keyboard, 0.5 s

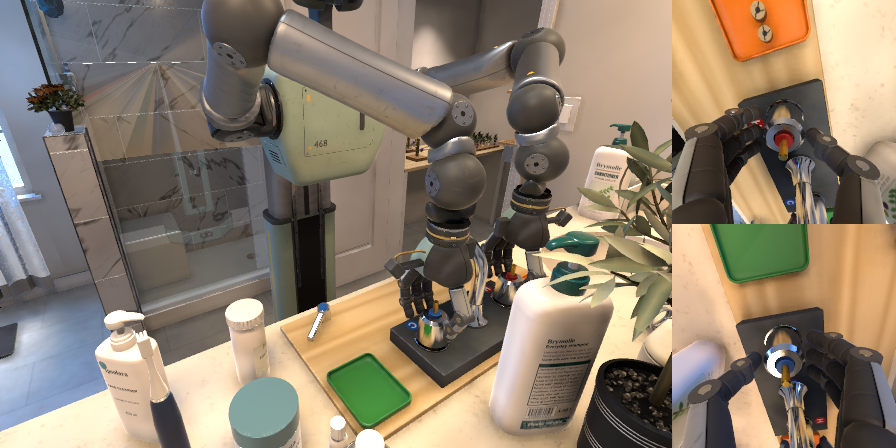R 154 378 458, -1 100 3, -45 -3 89, 51, tips 0 -35 145, 23 34 146, 0 34 146, -23 34 147. L 326 378 566, 0 100 3, 20 3 -98, 51, tips 0 35 145, 23 -34 146, 0 -34 146, -23 -33 147. Base. Camera 467, -1 41 91, 100 1 0

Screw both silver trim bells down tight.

R> d1 f2 w1 q59 L> d1 f2 w1 q59 l1
